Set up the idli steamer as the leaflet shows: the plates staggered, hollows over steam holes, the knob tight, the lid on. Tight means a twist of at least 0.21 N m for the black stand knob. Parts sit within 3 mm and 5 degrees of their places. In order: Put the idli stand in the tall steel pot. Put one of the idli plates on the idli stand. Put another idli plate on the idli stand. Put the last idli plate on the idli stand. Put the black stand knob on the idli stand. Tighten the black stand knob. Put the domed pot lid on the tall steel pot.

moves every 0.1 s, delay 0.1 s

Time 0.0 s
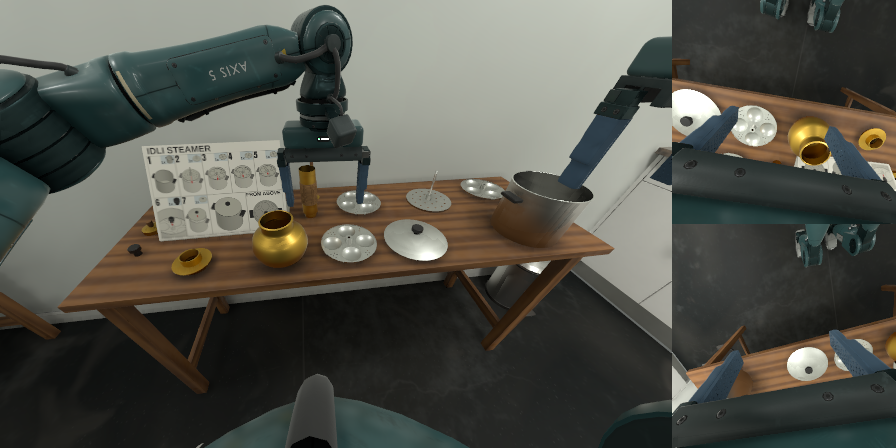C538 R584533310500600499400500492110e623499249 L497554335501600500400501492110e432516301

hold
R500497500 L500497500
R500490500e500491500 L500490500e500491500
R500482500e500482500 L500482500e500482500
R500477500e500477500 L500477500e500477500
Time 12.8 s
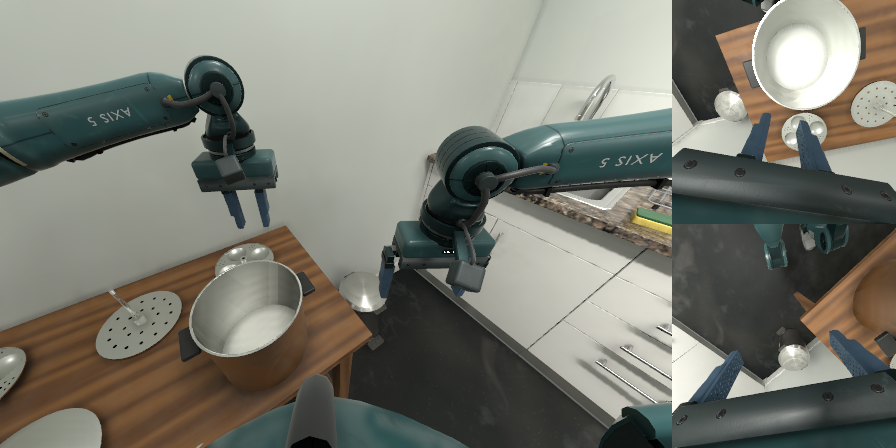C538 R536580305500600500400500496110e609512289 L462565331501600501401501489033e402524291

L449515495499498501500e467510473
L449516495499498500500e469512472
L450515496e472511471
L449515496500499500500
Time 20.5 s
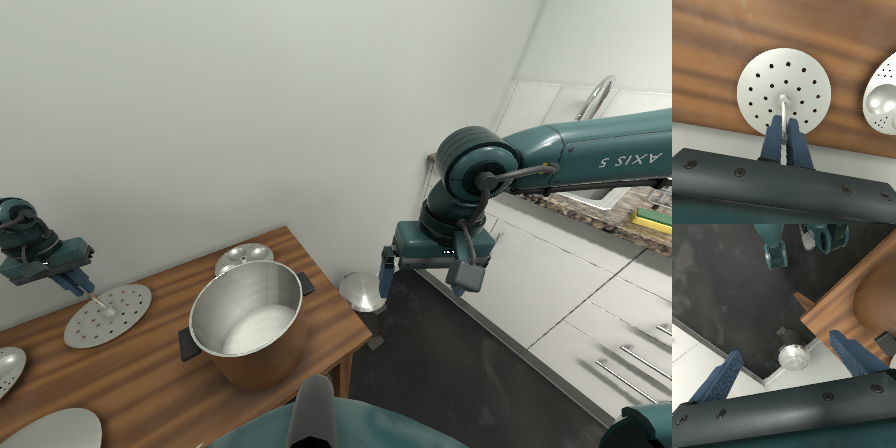C538 R536580305500600500400500496110e609512289 L355613329500600501416501446007e372545257

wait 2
L500491500
L500480500
L500465501
L501454500
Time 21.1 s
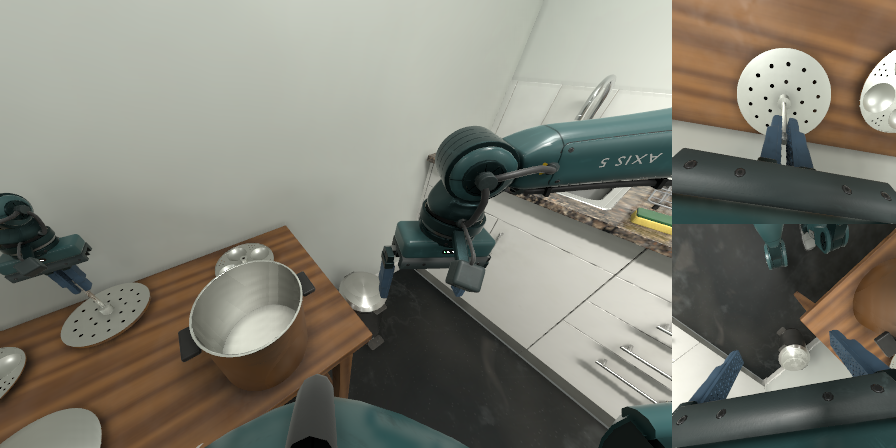C538 R536580305500600500400500496110e609512289 L355608329500600501416501446007e372543256

L501447501
L501446500
L505447500
L511447499
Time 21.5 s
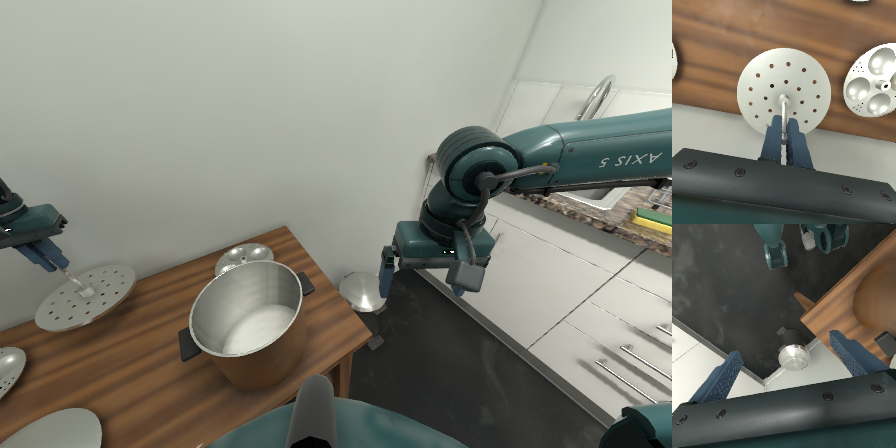C538 R536580305500600500400500496110e609512289 L355586329500600501416501446007e372538256

L521452497500499500500
L528459495500496500500e500486497
L529472495500490500500
L527484495500485500500
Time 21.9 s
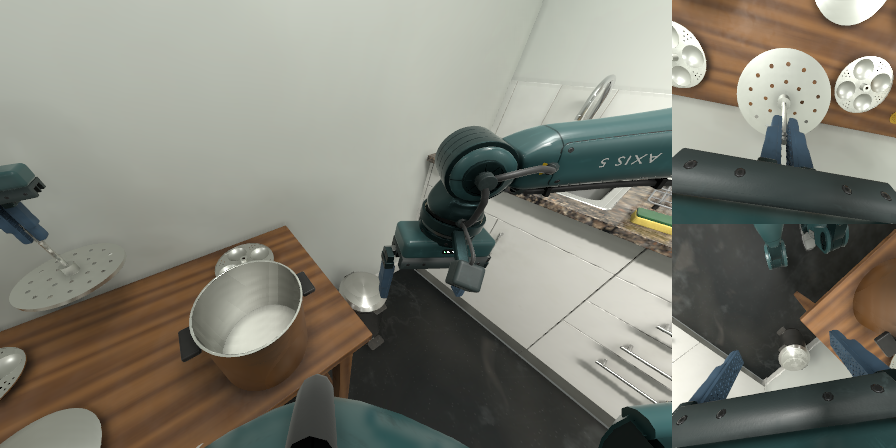C538 R536580305500600500400500496110e609512289 L363569328500600501417500444007e372534255

L529491495500482500500
L534492494500481500500
L540493492500482500500
L545495491500482500500
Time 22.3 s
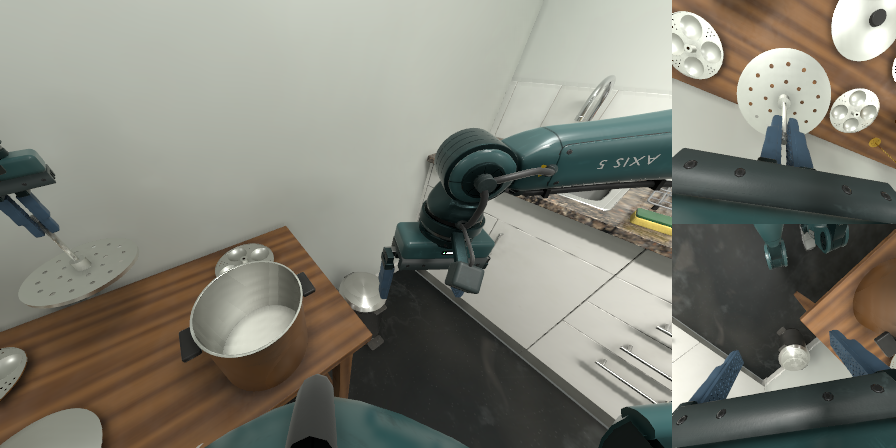C538 R536580305500600500400500496110e609512289 L377564325500600501436500423007e372533254

L547497491500482500500
L549498492500481499500
L548498492500481499500e504494508
L548498491499481500500e505491509
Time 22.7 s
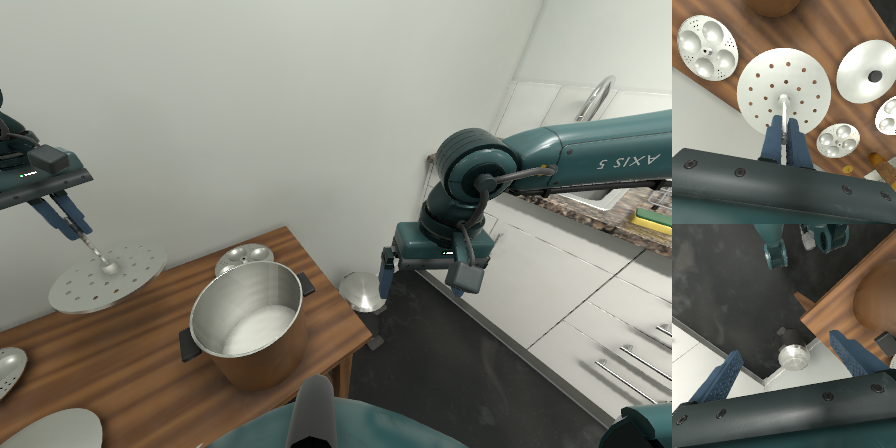C538 R536580305500600500400500496110e609512289 L397563322500600501459501409007e373532255

L548497491499482500500
L548497492500482500500
L548497492501481500500
L548497491500481500500
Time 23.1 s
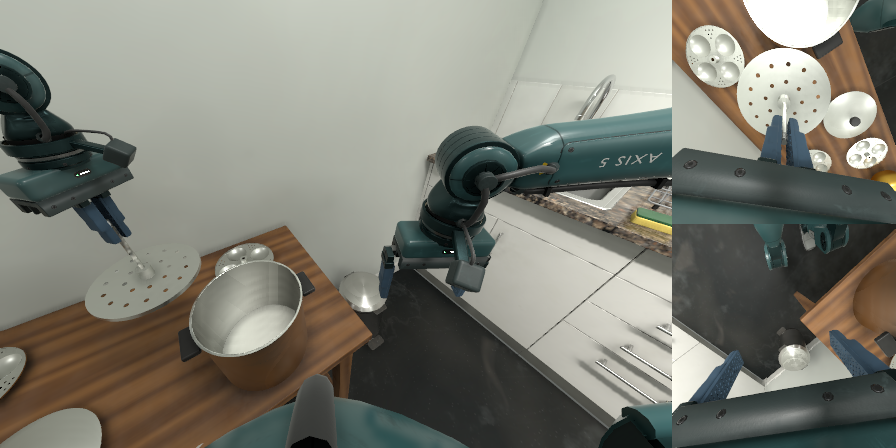C538 R536580305500600500400500496110e609512289 L418562318499600500485500401007e376528261

L549497491500481500500
L549497492500482500500
L548497492500482499500e518485522
L548497491500481500500
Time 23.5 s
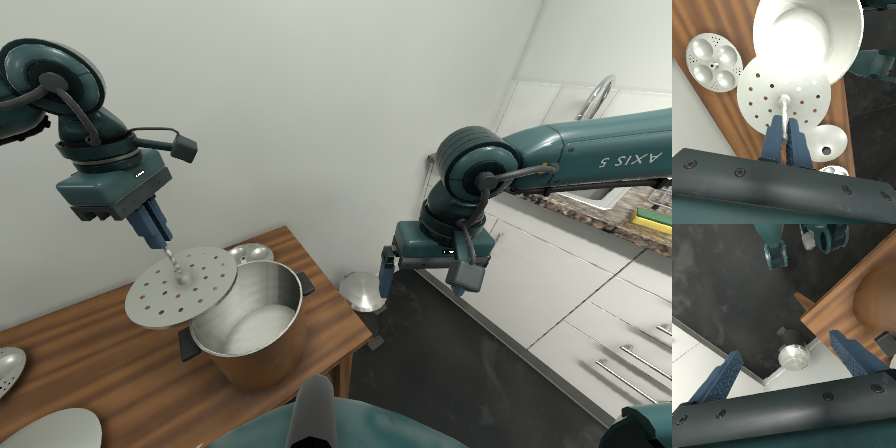C538 R536580305500600500400500496110e609512289 L436561315499600500509500400007e380525268

L548497491500481500500
L547498492500482500500
L539501493500484500500
L529506495501487500500
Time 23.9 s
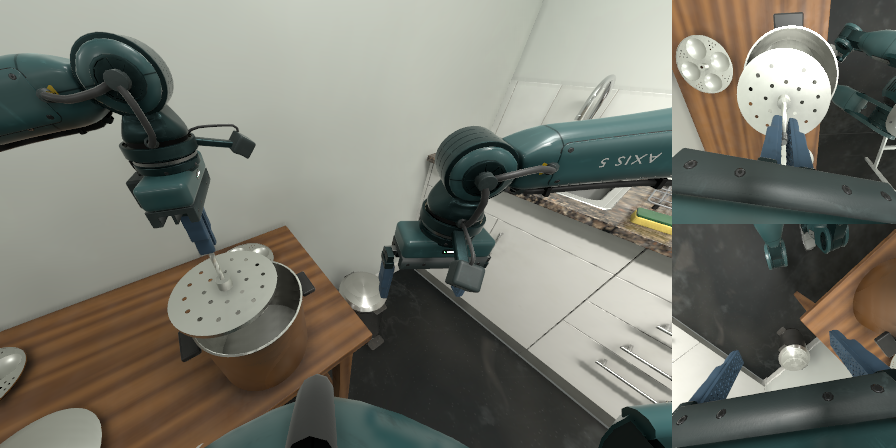C538 R536580305500600500400500496110e609512289 L458560311500600499537500407007e392518281

L517512497
L507515499500498500500
L502510499
hold
